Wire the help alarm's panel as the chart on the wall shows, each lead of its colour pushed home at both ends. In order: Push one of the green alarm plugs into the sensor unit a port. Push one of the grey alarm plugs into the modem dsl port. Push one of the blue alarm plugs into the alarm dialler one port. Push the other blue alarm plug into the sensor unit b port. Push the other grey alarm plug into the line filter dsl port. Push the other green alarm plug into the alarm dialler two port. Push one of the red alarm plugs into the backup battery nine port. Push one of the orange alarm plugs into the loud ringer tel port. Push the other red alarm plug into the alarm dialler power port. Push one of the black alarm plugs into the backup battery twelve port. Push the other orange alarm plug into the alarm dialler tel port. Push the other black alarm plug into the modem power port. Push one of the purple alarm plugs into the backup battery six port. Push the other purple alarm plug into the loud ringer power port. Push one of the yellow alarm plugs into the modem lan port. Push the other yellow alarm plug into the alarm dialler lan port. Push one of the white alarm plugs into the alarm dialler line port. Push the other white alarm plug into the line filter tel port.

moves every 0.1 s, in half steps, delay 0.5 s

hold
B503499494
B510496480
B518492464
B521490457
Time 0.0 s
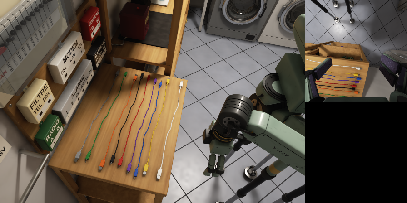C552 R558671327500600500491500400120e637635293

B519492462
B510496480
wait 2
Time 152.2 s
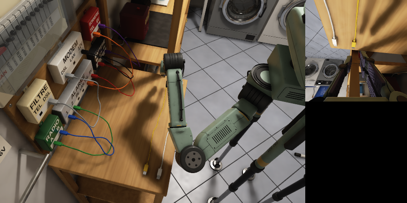C552 R530696443506582557401500510023e546693334

hold
hold
hold
hold
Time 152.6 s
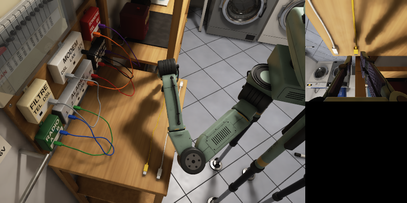C552 R531703443513582556402500522023e548699334

R501512506
R501524508
R502534510
R501536508
R501528506
R502518501
hold
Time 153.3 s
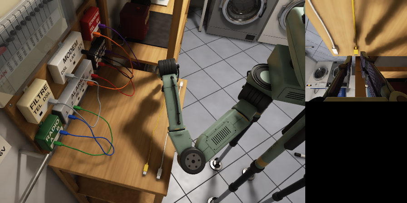C552 R531703443512582556402500521023e548699335

R500502500497498500477
hold
R500502500500500500500
hold
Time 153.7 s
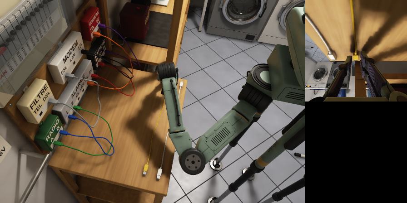C552 R531711445512582556402500522023e550703335

hold
hold
hold
hold
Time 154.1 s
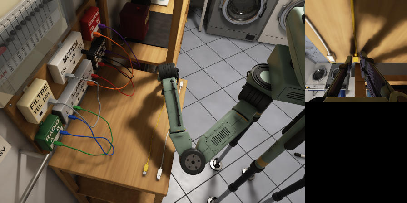C552 R531712445512582556402500521018e550703336

R500500500
R500490497
R498478496
R498454493
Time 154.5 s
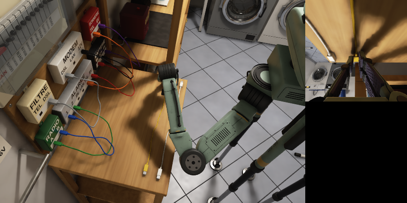C552 R531712445512582556402500521014e550704335

R496432489500498500500e477454499
R490410481500490500500e478438489
R479400472501480498500e483432486
R456402459501464498500e496432473
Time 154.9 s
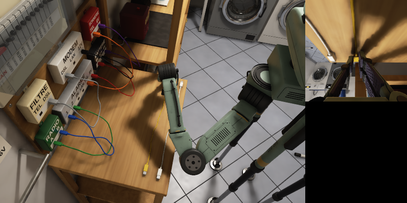C552 R531711445512582556402500521014e550703335

R435412446500452500500
R423420439500446500500
R420422437500444500500
R419424435500442500500
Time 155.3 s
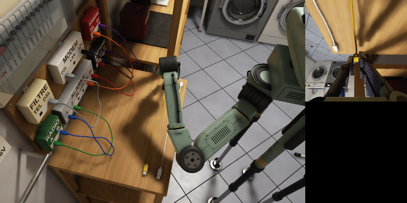C552 R530698443510582556402500518014e546695334

R417426434500440500500e515426476
R417428434499440502500
R416428433500438503500
R417430431500438503500
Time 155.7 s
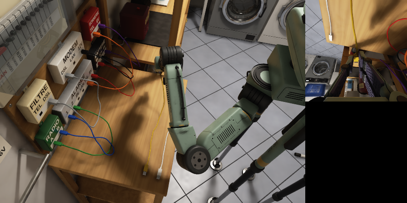C552 R518678432492582556401500486014e546681328

R415430430499438502500e508424499
R414434434499440502500e504422508
R409436435499440502500e499424517
R403448445499446502500e489434529
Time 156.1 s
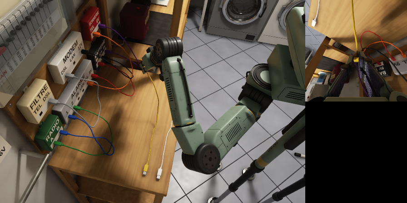C552 R501662418470582548416500446014e549666323

R401458457499454502500e480446540
R406474479499470502500e473462545
R420490499500486503500e470482543
R444502508e479494529
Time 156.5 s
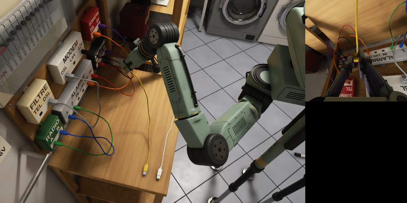C552 R483647404452582530447500415014e551651323

R465504508
R483502504
hold
hold
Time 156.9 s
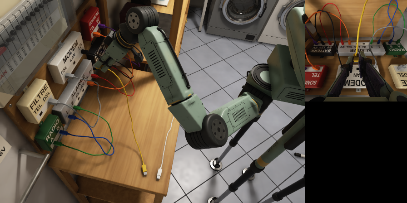C552 R463638395445583513477500403014e546639332

hold
hold
hold
hold
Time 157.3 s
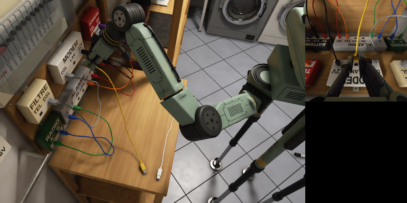C552 R454638396444582513479500402014e543638336

hold
R492500501
R482502503498500499500
R478502505
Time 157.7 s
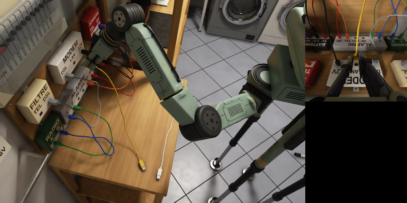C552 R454638396444582513479500402014e543638336

R481502505
R485500503
R485500503
R485500503
